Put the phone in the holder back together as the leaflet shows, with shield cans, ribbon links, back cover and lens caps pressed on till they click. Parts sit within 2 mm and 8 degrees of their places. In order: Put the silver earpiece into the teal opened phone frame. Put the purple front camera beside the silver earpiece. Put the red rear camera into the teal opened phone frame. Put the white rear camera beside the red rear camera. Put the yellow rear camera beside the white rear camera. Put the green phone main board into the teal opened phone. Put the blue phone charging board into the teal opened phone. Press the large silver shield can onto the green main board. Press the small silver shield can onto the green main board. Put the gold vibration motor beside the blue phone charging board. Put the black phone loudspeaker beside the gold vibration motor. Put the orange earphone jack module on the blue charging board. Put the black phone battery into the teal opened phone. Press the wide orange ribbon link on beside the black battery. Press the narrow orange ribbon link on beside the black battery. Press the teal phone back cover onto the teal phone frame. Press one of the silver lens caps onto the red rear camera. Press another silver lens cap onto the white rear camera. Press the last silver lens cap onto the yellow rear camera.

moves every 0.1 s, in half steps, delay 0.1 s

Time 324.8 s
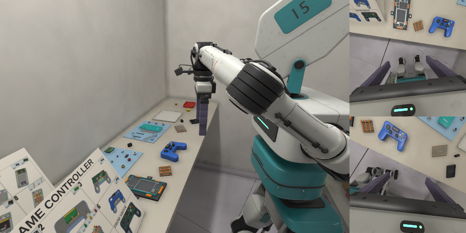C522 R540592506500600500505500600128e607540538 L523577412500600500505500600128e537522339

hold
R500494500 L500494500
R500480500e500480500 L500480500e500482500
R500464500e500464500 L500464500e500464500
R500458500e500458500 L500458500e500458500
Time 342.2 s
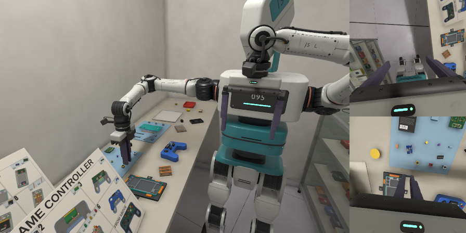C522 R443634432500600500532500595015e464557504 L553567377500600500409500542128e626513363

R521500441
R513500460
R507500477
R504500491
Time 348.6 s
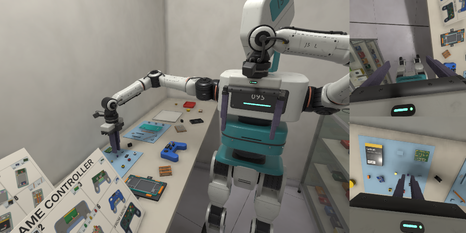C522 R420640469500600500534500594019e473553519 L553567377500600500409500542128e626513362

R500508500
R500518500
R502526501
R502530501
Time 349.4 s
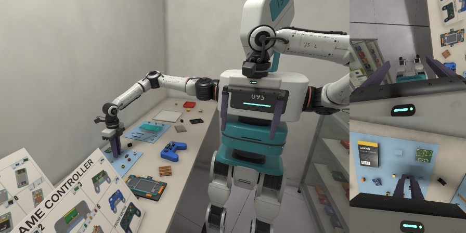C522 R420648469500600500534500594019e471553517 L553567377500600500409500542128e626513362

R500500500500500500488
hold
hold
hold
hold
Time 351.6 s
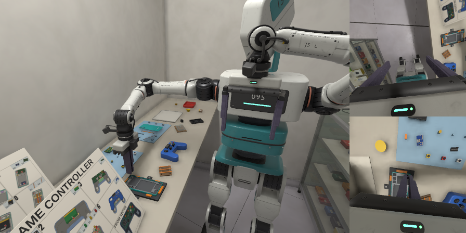C522 R448640424500600500533500594007e462560497 L553567377500600500409500542128e626513362

R500512500500500500500
hold
hold
hold
R500508500
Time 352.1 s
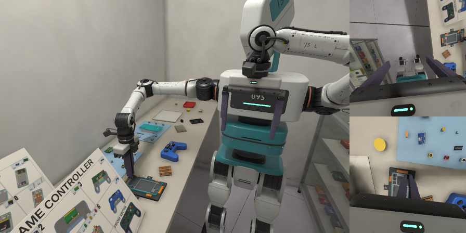C522 R448642424500600500533500594007e462561496 L553567377500600500409500542128e626513362

R500516500
R500518500
R500514500
R500508500
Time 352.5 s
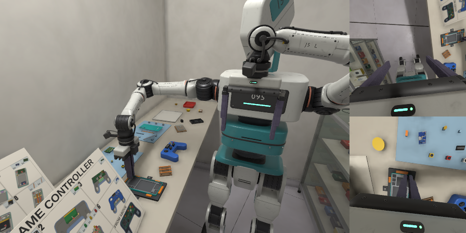C522 R448645424500600500533500594007e462561496 L553567377500600500409500542128e626513362

hold
hold
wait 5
R501500503
hold
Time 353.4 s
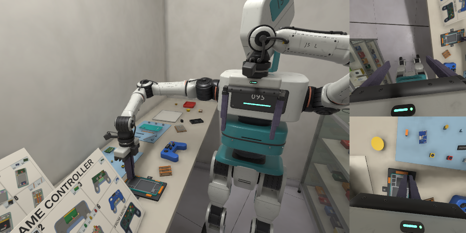C522 R448646424500600500533500594007e462561495 L553567377500600500409500542128e626513362

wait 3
R500500500500500500503
hold
R503500499
R505498498
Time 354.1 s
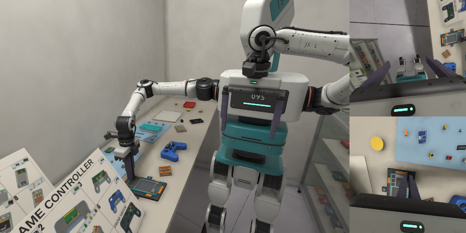C522 R448646424500600500533500594010e462561496 L553567377500600500409500542128e626513362

R506496496
R507498495
R504500496
R503500499
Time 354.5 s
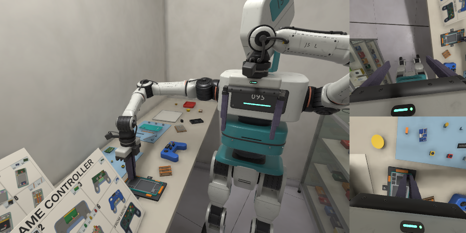C522 R449646423500600500533500594010e462561495 L553567377500600500409500542128e626513362

hold
R500500500
R500500500500500500490
hold
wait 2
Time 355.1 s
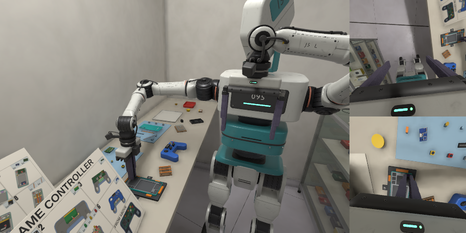C522 R450646423500600500533500594008e462561495 L553567377500600500409500542128e626513362

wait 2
R500502500
R500506500
R500508500
R500508500
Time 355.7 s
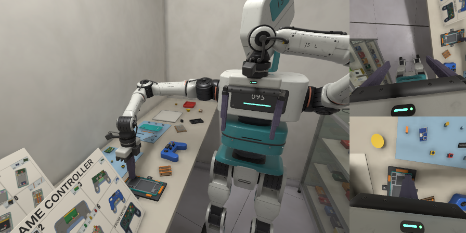C522 R450646423500600500533500594000e462561495 L553567377500600500409500542128e626513362

R500506500
hold
hold
R500492500
R500478500
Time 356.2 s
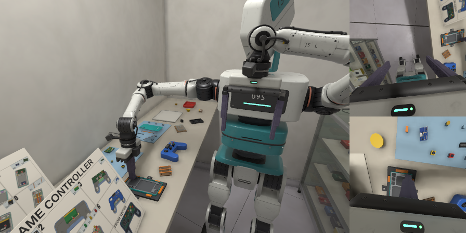C522 R450647423500600500533500594000e461562495 L553567377500600500409500542128e626513362

R496456509
R493440523
R486448551
R478468576500500500525
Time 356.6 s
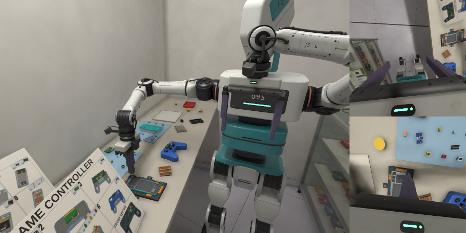C522 R449638425500600500533500594000e462559499 L553567377500600500409500542128e626513362

R470486590500498500500e531478572
R470496595e537482570
R472502591e537486561
R476508584
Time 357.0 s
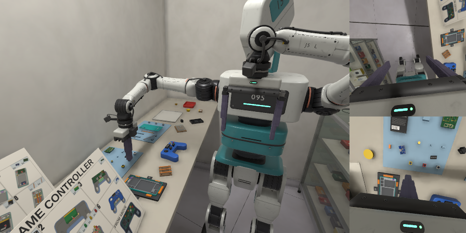C522 R443634444500600499532501595000e470554514 L553567377500600500409500542128e626513363

R479518568
R485526548
R492526525
R498520508
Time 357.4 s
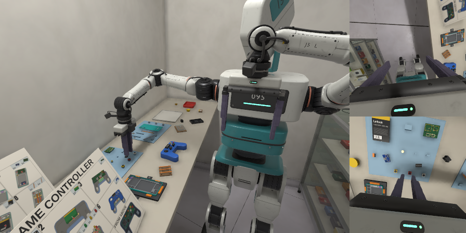C522 R438637460500600499532501595025e476551522 L553567377500600500409500542128e626513362

R499510502
R500502500
hold
hold
hold
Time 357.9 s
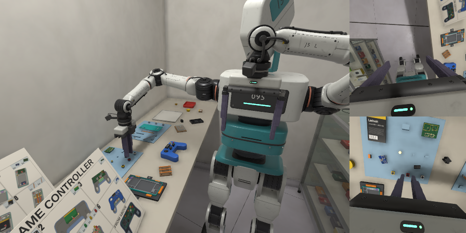C522 R438640461500600500532500595025e476551522 L553567377500600500409500542128e626513362

R500508500
R500518500
R500526500
R499530502
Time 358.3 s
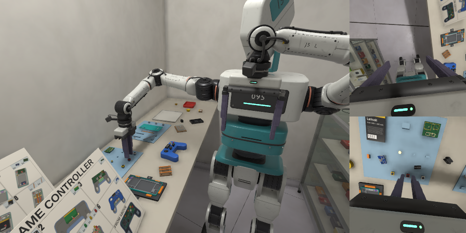C522 R438643461500600500532500595025e475551522 L553567377500600500409500542128e626513362

R500526500500498500500
R500516500
R500508500
R500502500
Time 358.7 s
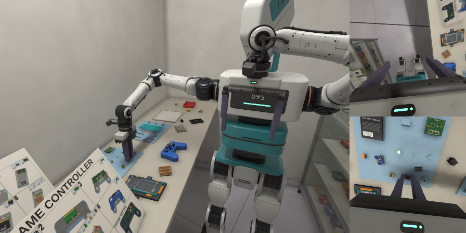C522 R438647461500600500532500595025e474552520 L553567377500600500409500542128e626513362

hold
R500500500500500500485
hold
hold
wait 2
